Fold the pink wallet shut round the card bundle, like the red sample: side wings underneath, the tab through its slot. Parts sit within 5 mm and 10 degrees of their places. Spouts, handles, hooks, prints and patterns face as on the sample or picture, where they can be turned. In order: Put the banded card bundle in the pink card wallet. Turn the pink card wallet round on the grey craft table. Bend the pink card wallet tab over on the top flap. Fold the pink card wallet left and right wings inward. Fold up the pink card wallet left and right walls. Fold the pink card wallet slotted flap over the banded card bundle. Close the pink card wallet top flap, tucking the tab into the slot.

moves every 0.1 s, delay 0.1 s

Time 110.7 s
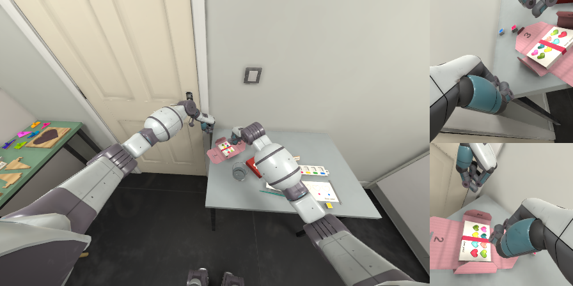C548 R532667394498600505488495599000t547578627i530553580m507550580e594641270 L488672431496599514405500469000t547422628i530447579m508450580e409610322

Rt486413523i503569562m499547557
Rt478397502i504603539m498598547
Rt479417482i499589505m498599519
Rt489455479i497546488
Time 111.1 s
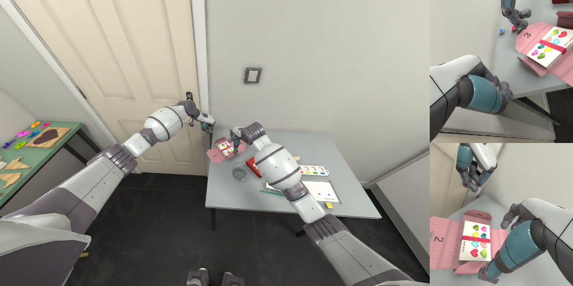C548 R532667394498600505488495599116t531486651i533631643m506616643e594641270 L488672431496599514405500469000t547422628i530447579m508450580e409610322

Rt499481486i497516491m500524491
Rt497494493m500507496
Rt497497496
hold
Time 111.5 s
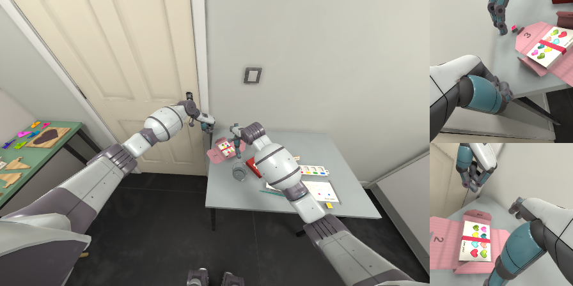C548 R532667394498600505488495599119t524456633i530659631m505659632e594641270 L488672431496599514405500469000t547422628i530447579m508450580e409610322

Rt498502499i500499502m500499502
R500500500500497501500t499506503i500495505m500495505 L502501499
R500499499501495501500t499508508i500491508m500491508 L503502497
R501499498502491502500t500510509i500489509m500489509 L505503494
